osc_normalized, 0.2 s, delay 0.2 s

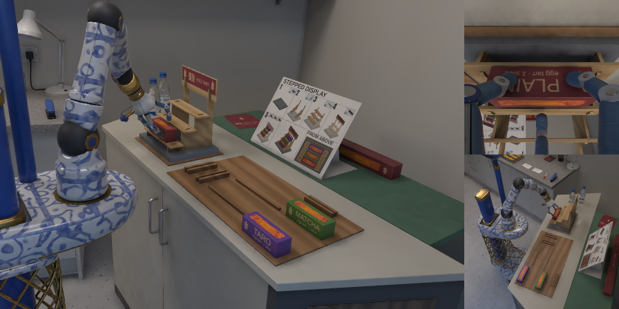R 439 291 101, 55 0 -84, 42 87 28, 76, tips 0 -46 146, 40 23 147, -40 23 146. Base. Camera -245 -1164 675, 53 75 -39, 83 -56 6

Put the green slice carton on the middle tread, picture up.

[-0.045, 0.002, 0.043, 0.000, 0.000, 0.000, -0.14, 0.000, -0.026, 0.000, 0.027, 0.007, -0.006, -0.022, 0.013, 0.000, 0.000, 0.000, 0.000]
